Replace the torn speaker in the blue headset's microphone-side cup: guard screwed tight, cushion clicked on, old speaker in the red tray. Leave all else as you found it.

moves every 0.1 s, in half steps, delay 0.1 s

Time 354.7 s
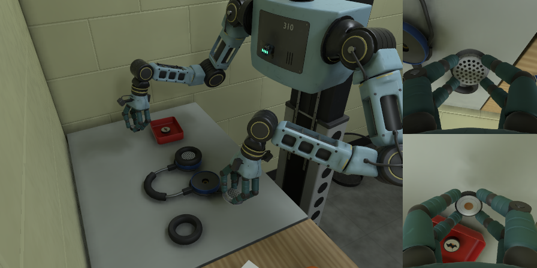C535 R439657491474596485424490564020t519481630i519516630m481516631r481481631e515626541 L522656402471595491555509417028t519522630i519478630m481478630r481523631e609614381

R588498417 Li506525490m506525490r506474489
R575500430497500503500 Li506525490m506525490r506474489
R555498448 Li506525490m506525490r506474489
R538500466 Li506525490m506525490r506474489
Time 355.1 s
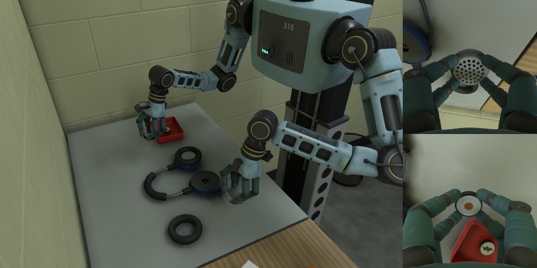C535 R453657477471594482424489564020t519481630i519516630m481516631r481481631e522629537 L522656402471595491555509417028t519522630i519478631m481478630r481523630e609614381

R522500483 Li506525490m506525490r506474489
Li506525490m506525490r506474489
Li506525490m506525490r506474489
Li506525490m506525490r506474489
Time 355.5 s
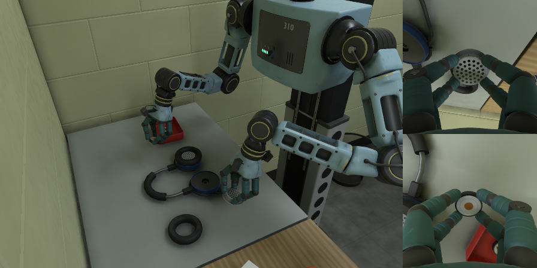C535 R456657474471594482424489564020t519481630i519516630m481516631r481481631e523629536 L522656402471595491555509417028t519522630i519478631m481478630r481523630e609614381

Li506525490m506525490r506474489
Li506525490m506525490r506474489
R500498500e474488526 Li506525490m506525490r506474489
Re448474555 Li506525490m506525490r506474489
Re424458575 Li506525490m506525490r506474489
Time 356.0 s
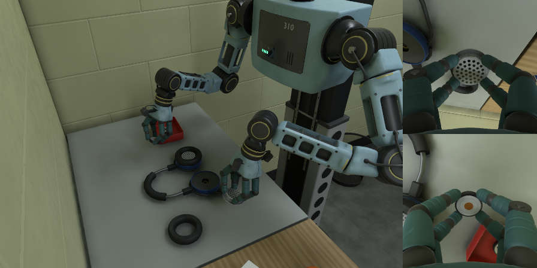C535 R456657474471594482424489564020t519481630i519516630m481516631r481481631e519628539 L522656402471595492555509417028t519522630i519478631m481478630r481523630e609614381

R501500504498500501500e415446578 Li506525490m506525490r506474489
R501500504e413436574 Li506525490m506525490r506474489
Re412428564 Li506525490m506525490r506474489
Re415422552 Li506525490m506525490r506474489
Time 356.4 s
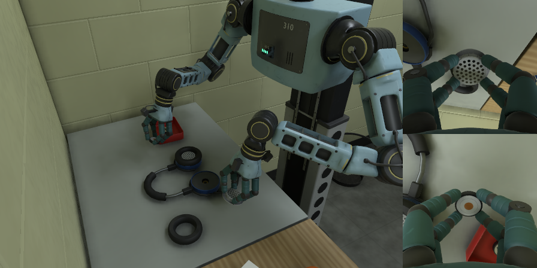C535 R456657474470594482424488564019t519481630i519516630m481516631r481481631e505618552 L522656402471595491555509417028t519522630i519478631m481478630r481523630e609614381

Re426426539 Li506525490m506525490r506474489
R501498504499500498500 Li506525490m506525490r506474489
R501498504 Li506525490m506525490r506474489
Li506525489m506525490r506474489
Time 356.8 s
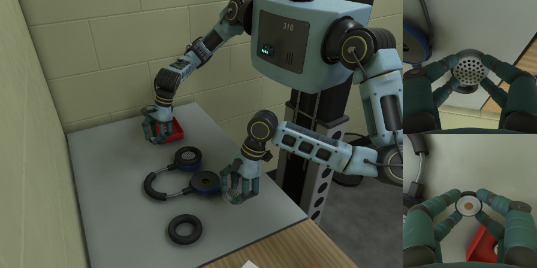C535 R456657474471594482424489564019t519481630i519516630m481516631r481481631e497610556 L522656402471595491555509417028t519522630i519478631m481478630r481523630e609614381

Li506525489m506525490r506474489
Li506525490m506525490r506474489
Li506525490m506525490r506474489
R502498499 Li506525489m506525490r506474489
R510498493 Li506525489m506525490r506474489
R522498481 Li506525489m506525490r506474489
